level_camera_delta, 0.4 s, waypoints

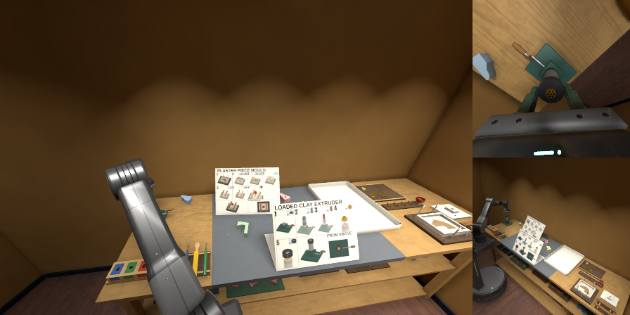R -516 635 704, -1 100 0, -58 0 -82, 51. Base. Camera 796, 0 45 89, 100 0 0

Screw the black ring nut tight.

R501499500500500500512 B500500500
